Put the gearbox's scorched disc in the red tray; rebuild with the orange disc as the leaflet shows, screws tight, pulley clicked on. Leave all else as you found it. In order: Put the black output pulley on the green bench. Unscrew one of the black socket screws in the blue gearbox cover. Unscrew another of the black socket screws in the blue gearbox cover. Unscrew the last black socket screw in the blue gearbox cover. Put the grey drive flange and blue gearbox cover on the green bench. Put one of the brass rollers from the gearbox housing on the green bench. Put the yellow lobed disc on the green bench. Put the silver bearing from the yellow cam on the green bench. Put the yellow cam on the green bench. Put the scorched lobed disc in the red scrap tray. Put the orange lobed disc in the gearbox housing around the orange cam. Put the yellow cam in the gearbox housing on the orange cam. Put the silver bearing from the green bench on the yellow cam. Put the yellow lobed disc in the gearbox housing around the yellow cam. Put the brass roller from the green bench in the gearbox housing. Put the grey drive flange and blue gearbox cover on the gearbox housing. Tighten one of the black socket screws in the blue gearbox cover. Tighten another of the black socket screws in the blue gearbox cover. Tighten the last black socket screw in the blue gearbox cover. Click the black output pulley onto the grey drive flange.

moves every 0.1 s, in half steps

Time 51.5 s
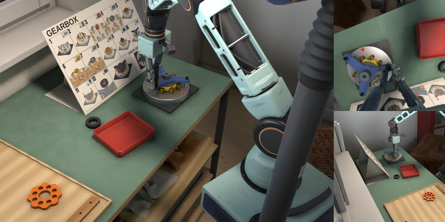C539 R500704537500600500440500420009e522590464

hold
R500500500500492500500
R500500500500454500500
R500500500500412500500
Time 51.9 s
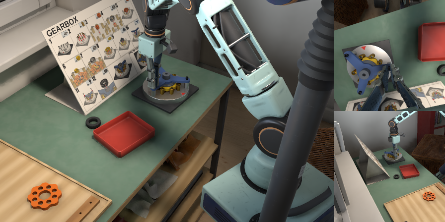C539 R499704537500600500453500412008e523589464

R502500500500394500500
R502500500500390500500
R502500500500390502500
R502500502500390502500
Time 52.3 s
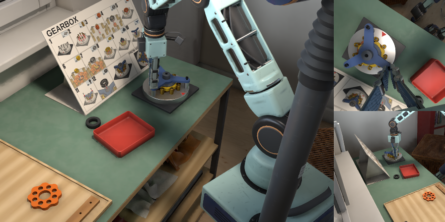C539 R499704537500600500533500406008e529587468

R502500502502392500500
R502500502502390500500
R500500504500390500500
R500500504500392500500
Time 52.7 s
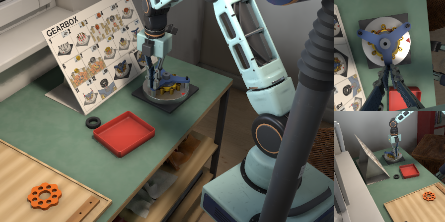C539 R500704537500600500592500461008e535586471

R500500504500390502500
R500500504502390502500
R500500504502390500500
R498500504502390500500
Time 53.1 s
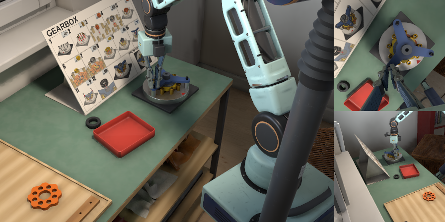C539 R500704537500600500591500542008e540586475

R498500504500390500500
R498500504500390502500
R498500502500392502500
R496500502500390502500
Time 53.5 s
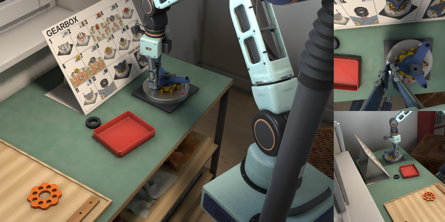C539 R500704537500600500530500595008e546586478

R496500502500390500500
R496500500500390502500
R498500500500390502500
R498500500500392502500
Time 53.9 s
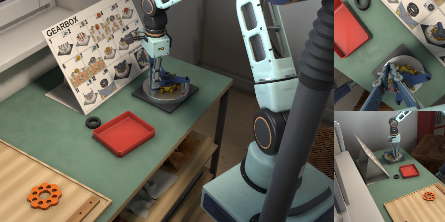C539 R500703537500600500459500591008e551588482

R498500500500390500500
R498500498500390500500
R498500498500390502500
R500500498498396502500
